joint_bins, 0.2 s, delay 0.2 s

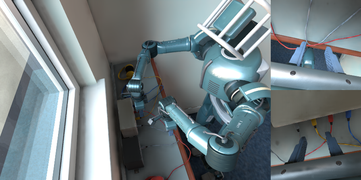R joints 90 14 -87 83 89 -93 69, 486 -11 105, 1 0 -100, -1 -100 0, 44. L joints 116 40 -116 122 104 -73 75, 367 139 110, -1 -1 -100, -1 -100 1, 44. Torso joints 479. Base. Camera 477 626 986, 1 -67 -74, -97 16 -16

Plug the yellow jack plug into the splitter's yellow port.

132 130 127 136 133 128 135 103 128 128 128 128 128 128 128 103 128 128 128 128
